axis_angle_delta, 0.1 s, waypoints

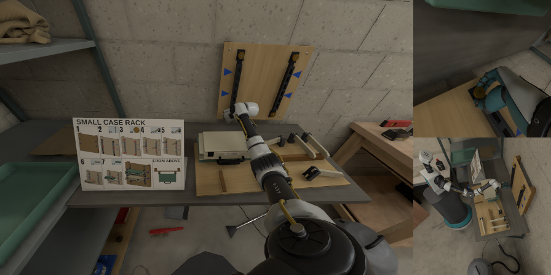R 627 -667 122, 68 -69 -26, 45 67 -59, 25, tips 15 25 124, 25 66 126, 6 63 124, -10 43 56, -22 41 51. Base. Head -37 36. Camera 97 -57 557, 61 -48 -63, -59 -80 4

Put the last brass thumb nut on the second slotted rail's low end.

position: 0.1 -0.1 0.0; rotation: -0.42 -0.90 -0.14 0.3; gripper: 4.5; thumb: 0.0 -0.9 0.0; index: 0.0 1.0 0.0; middle: 0.0 1.4 0.1; ring: 0.0 -0.2 0.4; little: 0.0 -0.1 0.3
base: 0.0 0.1 0.0
head: -0.2 0.0
